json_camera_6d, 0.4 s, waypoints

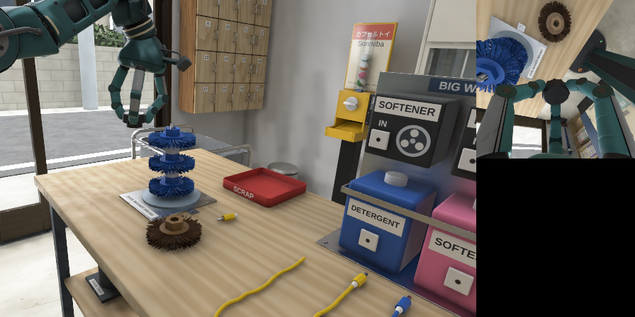R -213 -89 660, -20 96 18, -71 -2 -70, 40, tips 0 -28 152, 24 14 152, -25 14 152. Base. Camera 366, 7 -95 -30
{"arm": {"position": [-0.213, -0.089, 0.660], "rotation": [0.673, 0.266, -0.691, -0.712, -0.020, -0.701], "gripper": 0.040, "thumb": [0.000, -0.028, 0.152], "index": [0.024, 0.014, 0.152], "middle": [-0.025, 0.014, 0.152]}, "base": [0.000, 0.000, 0.000]}

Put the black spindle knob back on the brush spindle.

{"arm": {"position": [-0.170, -0.132, 0.738], "rotation": [0.737, 0.252, -0.627, -0.649, 0.006, -0.760], "gripper": 0.025, "thumb": [0.000, -0.007, 0.142], "index": [-0.003, 0.000, 0.138], "middle": [0.003, -0.001, 0.137]}, "base": [0.000, 0.000, 0.000]}
